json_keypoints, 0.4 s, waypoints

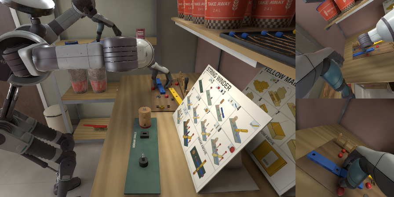R 778 -182 929, 1 0 -100, 95 -30 1, 44, tips 21 25 154, 30 90 155, 6 91 154. L 509 15 1203, 0 0 -100, -100 0 0, 119, tips 21 14 152, 30 -130 154, 6 -130 154. Camera 270 -1134 1406, 35 81 -47, 91 -41 -2
{"right": {"points": [776.9, -181.8, 1049.2, 747.2, -171.9, 929.0, 808.7, -191.1, 929.5], "thumb": [21.3, 25.3, 153.5], "index": [29.8, 89.8, 154.9], "middle": [6.0, 90.6, 154.0]}, "left": {"points": [508.7, 15.2, 1323.2, 439.1, 15.1, 1203.2, 578.1, 15.1, 1203.1], "thumb": [21.5, 13.6, 151.9], "index": [29.9, -129.6, 153.6], "middle": [5.8, -130.2, 154.5]}}

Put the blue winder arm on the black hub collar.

{"right": {"points": [776.9, -181.8, 1049.3, 754.4, -174.2, 929.1, 801.4, -188.9, 929.5], "thumb": [21.4, 33.7, 153.5], "index": [29.8, 80.1, 154.9], "middle": [6.0, 82.6, 154.9]}}
